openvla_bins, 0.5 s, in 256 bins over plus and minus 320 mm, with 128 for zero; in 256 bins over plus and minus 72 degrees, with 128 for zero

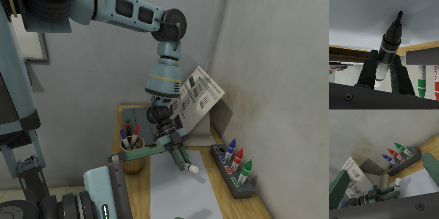R 2 130 299, 83 -9 55, 27 93 -26, 110. L 71 196 609, 45 85 -26, 84 -31 44, 20. Base. Camera 503, 11 -87 -49

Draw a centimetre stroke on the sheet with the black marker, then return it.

128 128 128 128 128 128 255 131 131 126 128 128 128 41 128 128 128
